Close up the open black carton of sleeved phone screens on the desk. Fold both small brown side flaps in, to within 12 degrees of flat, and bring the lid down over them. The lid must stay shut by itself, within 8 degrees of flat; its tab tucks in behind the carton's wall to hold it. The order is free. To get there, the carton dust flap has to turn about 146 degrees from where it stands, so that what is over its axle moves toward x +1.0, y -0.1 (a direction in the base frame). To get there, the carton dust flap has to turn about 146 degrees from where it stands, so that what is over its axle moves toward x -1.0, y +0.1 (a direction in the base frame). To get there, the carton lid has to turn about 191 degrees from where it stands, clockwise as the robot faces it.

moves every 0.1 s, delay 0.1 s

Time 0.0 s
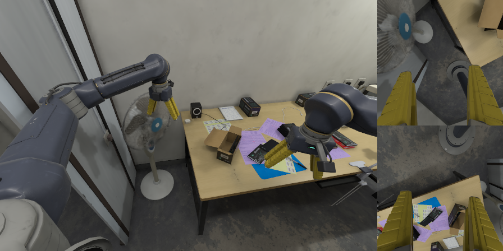C538 R584605326500600500405500531110e650547270 L469607405500600500595500469110e400564357

hold
R501502505502503502500 L508503497500499498500
R502505513505506506500 L520507493500496494500
R503508523509511510500 L534513488500494490500
R503511531512515513500 L544518484500492487500
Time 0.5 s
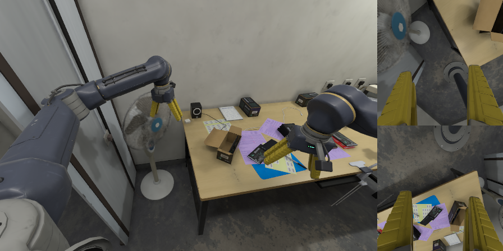C538 R585607329494600505407493537110e651550269 L475610403506600500596494473110e400566357

R504513535514517515500 L550520481500490485500
R505513536515517515500 L553520481500490484500e508530499
R505513536516518515500 L553520481500490483500
R505513536516518516500 L552520482500490483500
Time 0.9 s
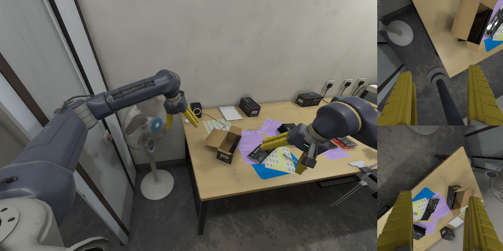C538 R586612345478593528423466554110e655565264 L497618396527596503596474487110e404576357

R505513536516518516500 L552520482501490483500
R506513536515518516500 L553522483501489483500
R505513536515518515500 L552523484500489483500
R506513536516518515500 L552524485500490483500e519545490
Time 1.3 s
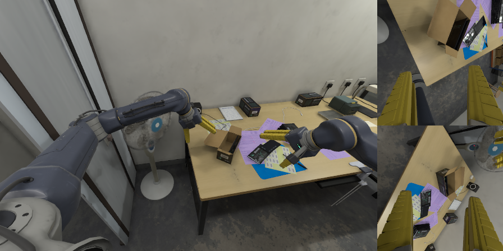C538 R589617360468579553450439561110e655582258 L520627388548588509588452501110e410589356

R506513536516518516500e485552490 L551526486501490483500
R506514536516518516500 L551528488501489482500
R506515535516518515500 L546527491501490483500
R507516535516518515500 L540526493501491485500
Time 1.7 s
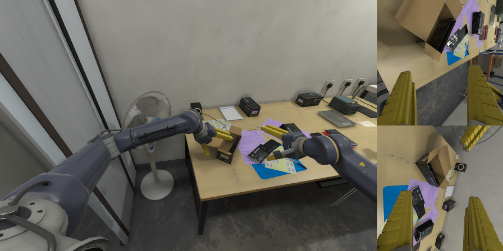C538 R591623376470557576482418555110e649602255 L541638383565574517573432513110e420609351

R508517535516518515500 L533521495501492488500
R508517535516518515500 L525517496501494491500
R507516531515517514500 L515510498501496494500
R505514526513515512500e435556504 L506505499
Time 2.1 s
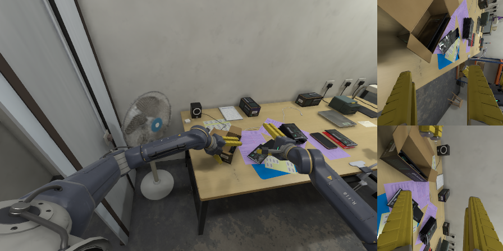C538 R595630391481534592514408536110e634624255 L554647381574563525560422519110e428624344

R505512522510513510500e424555507
R505511517508511508500e427543508
R504509512506508505500e445527507
R502505506503505502500
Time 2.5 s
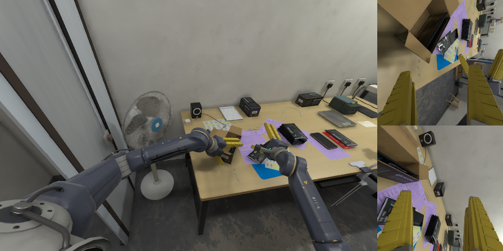C538 R597635399492519598532407521110e607644258 L555647380574562526558421520110e429626342

hold
L500500500
hold
hold
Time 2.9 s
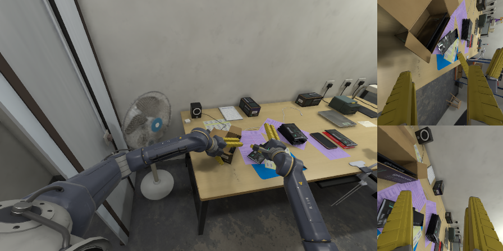C538 R597636400495518598533407518110e600647259 L555647381574562526558421520110e429626342

L502503504
L505507509
L508511513
L510511516
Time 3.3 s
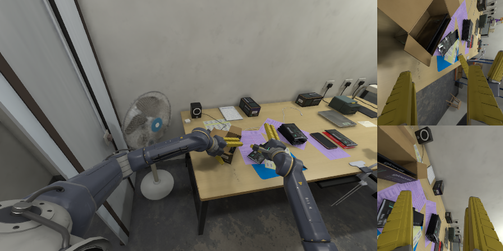C538 R597636400495518598533407518110e600648259 L556649383574562526559421520110e431626342

L510507516
L509502515500499500500
L507494512
L506487510
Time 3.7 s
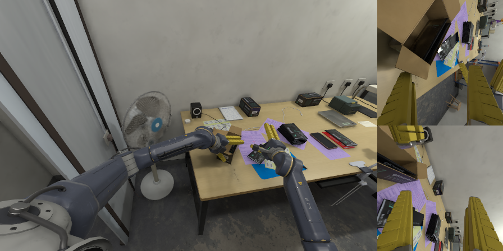C538 R597636400495518598533407518110e600648259 L561652390574562526558421520110e436626344

L507484511
L508486512
L509489514
L509493514
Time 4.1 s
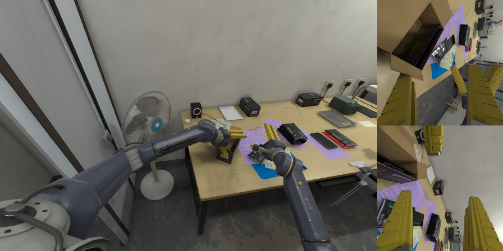C538 R597636400495518598533407518110e599648259 L564645395574562526558421520110e440622347

L510495515
L510498516
L510502516
L508505516
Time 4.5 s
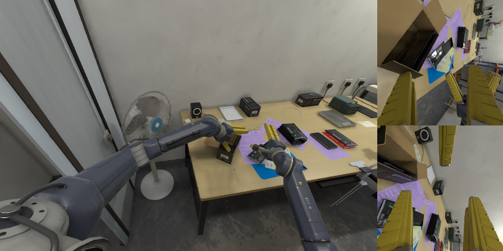C538 R597636400495518598533407518110e600648259 L568644401574562526558421520110e446619350

L505508515
L503509515
L500511515
L497511515
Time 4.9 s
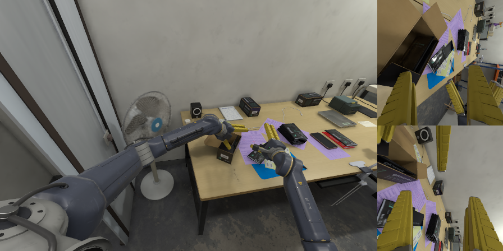C538 R597636400495518598533407518110e599648259 L570648408574562526558421520110e451618350

L498508509
hold
L501496501
L503491505
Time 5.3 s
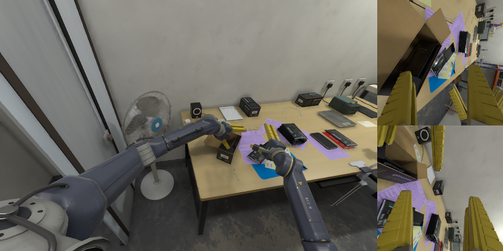C538 R597636400495518598533407518110e600648259 L569650411574562526558421520110e452618350

L511493517
L519501526
L516508521
L506512509
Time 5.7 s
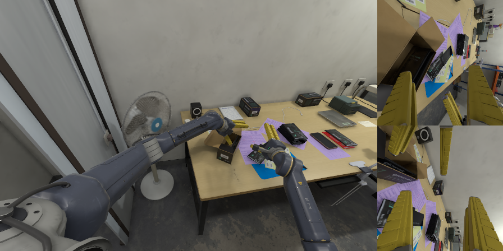C538 R597636400495518598533407518110e599648259 L575649419574562525558421520110e460614352

L497509499
L495504492
L494500489
L493500489
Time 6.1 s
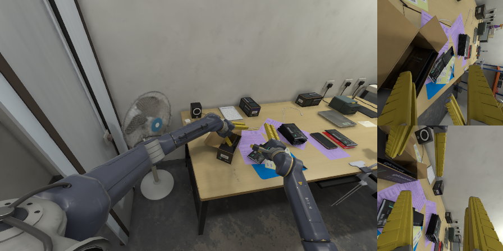C538 R597636400495518598533407518110e600648259 L574652418574562526558421520110e462615351

L493501489
L493501489
L493501489
L494500490
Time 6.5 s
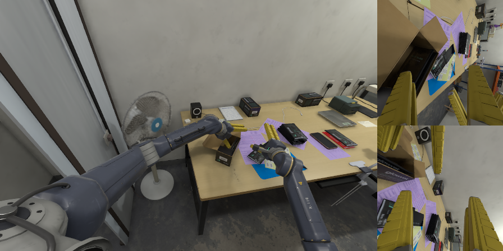C538 R597636400495518598533407518110e600648259 L571651413574562526558421520110e456618350

L498494495
L500487501
L495478503500501498500
L486474502500502497500
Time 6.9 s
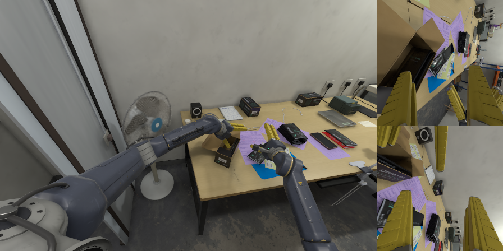C538 R597636400495518598533407518110e600648259 L570648412574561526558421520110e453618351

L470478502501503494500
L457485503502504491500
L449492504502505490500
L449495505503505489500
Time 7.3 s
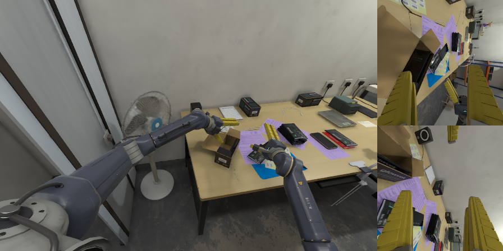C538 R597636400495518598533407518110e600648259 L556639413581553524551415516110e440617351

L449498507503505489500
R499501501 L448500510502505489500
R500504507 L451503514502505490500
R502507514 L455510517502504490500
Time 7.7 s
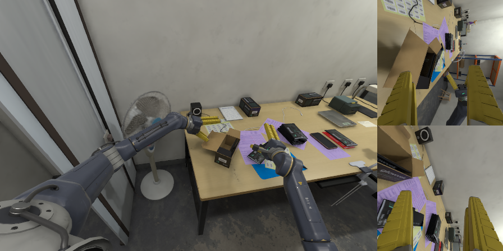C538 R597636401495518598533407518110e600648259 L533638416590540520538408509110e421620345

R503511522 L469524515502504490500
R503514527500501500500 L485537509502504491500
R503514526 L501542502501503492500
R502512522500501500500 L509538497501501494500
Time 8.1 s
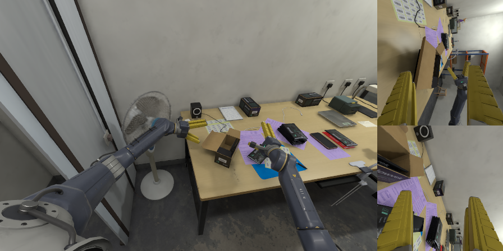C538 R598641410496518598533407518110e599644266 L522650421595526515526403504110e421628338

R502509517 L512531495501501497500
R502506513 L509522496501501498500
R501503507 L505512498
R500502502
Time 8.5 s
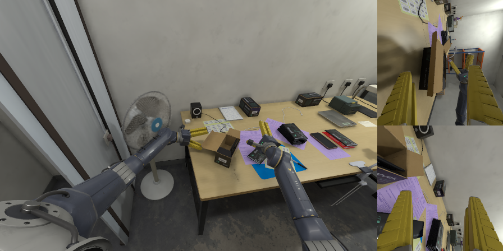C538 R599644417496517598533407518110e598639273 L526662419597520513520402503110e431635335

hold
hold
R499503509
R498506519
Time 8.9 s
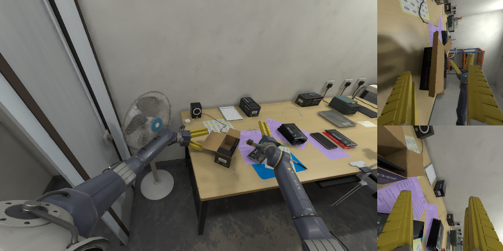C538 R599645418496517598533407518110e598639273 L526662420597521514521402503110e432635335

R496508529500499500500
R495510533500498500500
R495510531
R495510524
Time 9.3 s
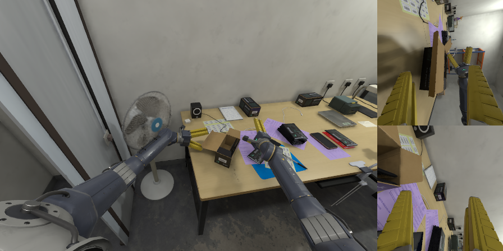C538 R597649431495517598533407518110e598628285 L526662420597521514521402503110e432635335

R495507518
R496503515
R496496511
R496488506
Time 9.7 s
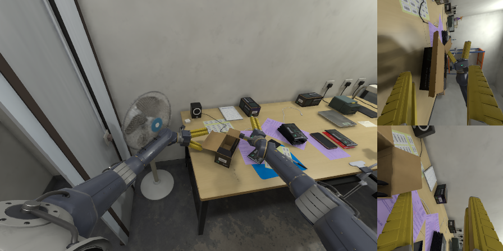C538 R595651438495517598533407517110e596613298 L526662420597521514521402503110e432635335

R494483502
R490482499
R488481497500500503500
R490483494500501509500
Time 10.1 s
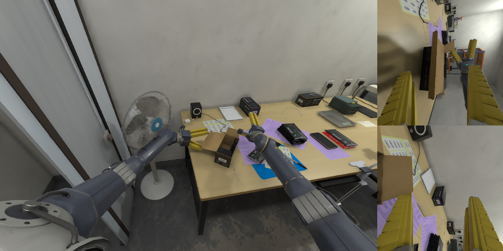C538 R591644439494518598534408519110e594616296 L526662420597521514521402503110e432635335

R492489491499501513500
R496502488499501514500
R492508486500501514500
R479505486500501513500
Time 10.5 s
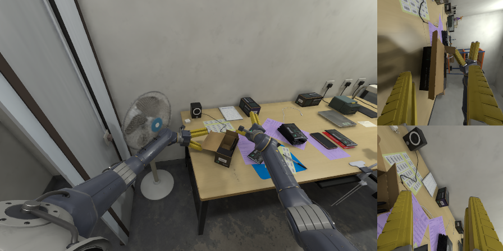C538 R589642434492518598550416520110e589626291 L526662420597521514521402503110e432635335

R473501487500501511500
R484506490499501510500 L500500500
R495512492499500508500
R497512495500500504500
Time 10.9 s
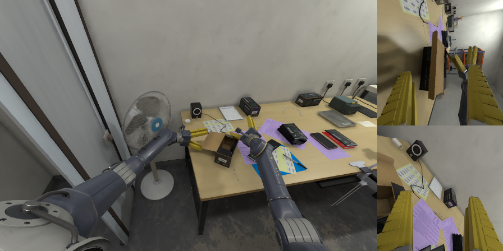C538 R581644429490518598564425520110e581635286 L526662420597521514521402503110e432635335

R498510497
R499506499
R500500500 L502500500
R500493500 L505500499500499500500
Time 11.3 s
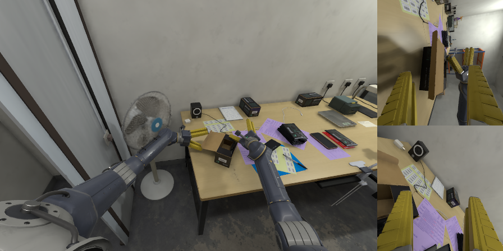C538 R580647428490517598565427520110e581636284 L526662420597521514521402503110e432635335

R502489498500500502500 L509500498
R506490494500502507500 L512499498500499500500
R510494490499503511500 L515499498500499500500
R511494486499504514500 L515499498
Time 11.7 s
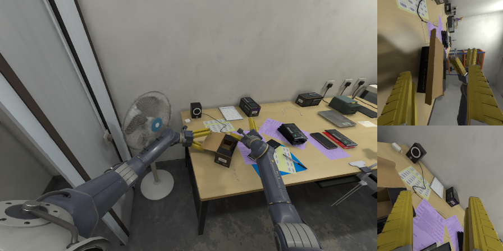C538 R582643426490517598571432519110e580637283 L531662419597521515521402503110e434636334

R513494485499504516500 L511493499
R513497484499504516500 L502481502
R514499483500504516500 L497472504500500501500
R513505482499505516500 L500470504499500504500
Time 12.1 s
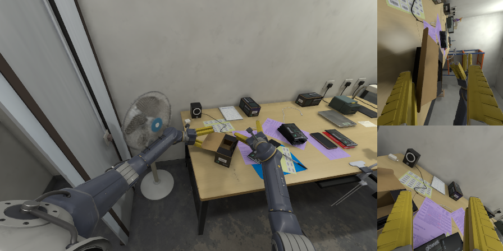C538 R587641420492517598585450516110e578642278 L534656419597521515521402503110e435635335

R514513481499505517500 L506470503499500506500
R513523479499505516500 L512471502499500507500
R513532477499504516500 L517473500499500507500
R512537477500504515500 L520476499499500507500
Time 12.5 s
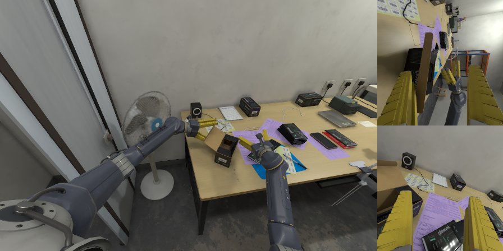C538 R593649411495517598596473510110e574648271 L537644420594530515529405505110e430628341

R512537479500504513500e505512478 L520481497499500507500e504478517
R509532483499503510500 L520486497499501506500e506480515
R506522488499502507500 L516491497499500505500
L508496499
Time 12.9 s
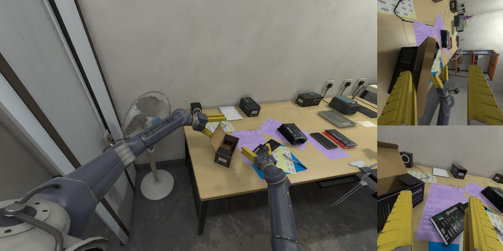C538 R597663402497517598599491505110e575653262 L546636419591539514538408506110e431619348

R501502499
hold
hold
L507498498500498502500
